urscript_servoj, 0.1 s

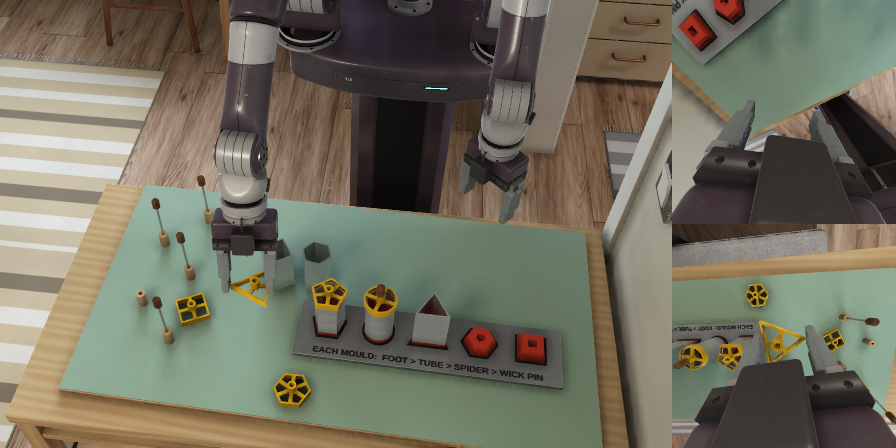R joints 1 39 19 77 6 26 -14, 604 -191 1043, 33 4 -94, 13 -99 1, 59. L joints -2 -4 54 98 0 32 -39, 371 176 1042, 0 0 -100, -66 -75 0, 79. Torso joints 818. Base. Camera 1287 50 2018, -64 -10 -76, -15 99 0
servoj([0.0234, 0.6747, 0.3300, 1.3463, 0.1036, 0.4556, -0.2441]) # right
rq_move(96) # right
servoj([-0.0382, -0.0655, 0.9362, 1.7020, 0.0045, 0.5638, -0.6851]) # left
rq_move(41) # left
set_torso([0.818])
set_base([0.000, 0.000, 0.0000])

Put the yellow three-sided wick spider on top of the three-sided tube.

servoj([-0.0842, 0.6643, 0.3312, 1.3524, 0.0974, 0.4602, -0.2098]) # right
rq_move(122) # right
servoj([-0.0380, -0.0655, 0.9362, 1.7020, 0.0054, 0.5638, -0.6857]) # left
set_base([0.000, 0.000, 0.0001])
